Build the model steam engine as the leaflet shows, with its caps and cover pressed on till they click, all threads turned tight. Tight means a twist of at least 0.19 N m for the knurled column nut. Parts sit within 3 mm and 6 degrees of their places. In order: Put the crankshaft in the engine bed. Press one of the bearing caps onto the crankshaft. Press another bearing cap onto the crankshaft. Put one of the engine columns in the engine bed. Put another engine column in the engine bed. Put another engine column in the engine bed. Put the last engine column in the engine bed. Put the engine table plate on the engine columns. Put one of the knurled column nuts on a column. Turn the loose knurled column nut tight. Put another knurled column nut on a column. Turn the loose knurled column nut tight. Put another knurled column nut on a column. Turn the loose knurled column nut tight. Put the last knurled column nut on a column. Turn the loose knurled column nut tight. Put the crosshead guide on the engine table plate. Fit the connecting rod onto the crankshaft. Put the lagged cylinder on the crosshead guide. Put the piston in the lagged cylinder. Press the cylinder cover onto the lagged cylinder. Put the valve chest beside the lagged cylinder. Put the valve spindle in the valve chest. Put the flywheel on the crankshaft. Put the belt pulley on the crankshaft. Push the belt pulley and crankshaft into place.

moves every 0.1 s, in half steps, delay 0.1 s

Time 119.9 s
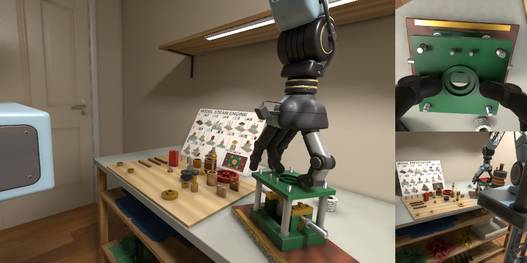C508 R552536350500600499472501596046t500464663i530595676m500533661r470595676e492374317

Rt500501498
Rt500500498
Rt500499498
Rt500498499
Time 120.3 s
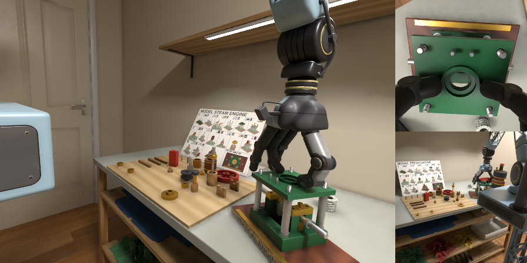C508 R552537350500600499472501596046t500464661i530595676m500534661r470595676e492374317

hold
R500500500t500499503i500502499r500502499
Rt500499503i500515492m500502500r500515492
R502500499t500499501i500520489r500517491
Rt500498500i500517490m500502500r500516490
Ri500509494r500509494
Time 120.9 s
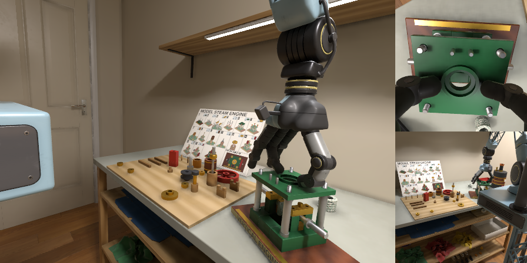C508 R552537350500600499472501596049t500463662i530607670m500535661r470607670e492374317

Rt500498500
R500502500t500498499
R500498500t500499498
R500484500t500500498
